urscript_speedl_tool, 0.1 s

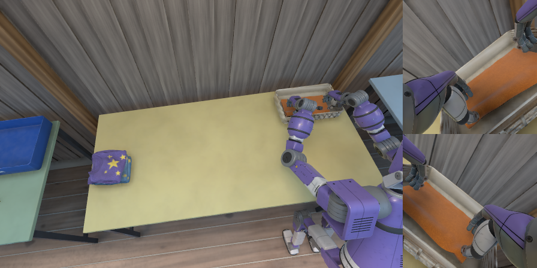R 710 1102 804, -1 100 5, -20 -5 98, 36, tips 15 22 124, 21 72 125, 4 72 125, -13 73 122. L 505 1110 784, 0 100 6, 3 6 -100, 36, tips 15 -21 125, 21 -72 125, 4 -72 125, -13 -72 122. Base. Camera 1943, -5 87 49, 100 6 0

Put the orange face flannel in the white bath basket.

speedl(in_tool([-0.002, -0.001, -0.050, 0.07, 0.01, 0.00]), a=5) # right
rq_move(162) # right
set_thumb([0.000, 0.000, 0.000]) # right
set_index([0.000, 0.000, 0.000]) # right
set_middle([0.000, 0.000, 0.000]) # right
set_ring([0.000, 0.000, 0.000]) # right
speedl(in_tool([0.006, 0.010, -0.059, -0.05, 0.00, 0.00]), a=5) # left
rq_move(160) # left
set_thumb([0.000, 0.000, 0.000]) # left
set_index([0.000, 0.000, 0.000]) # left
set_middle([0.000, 0.000, 0.000]) # left
set_ring([0.000, 0.000, 0.000]) # left
set_base([0.000, 0.000, 0.00])
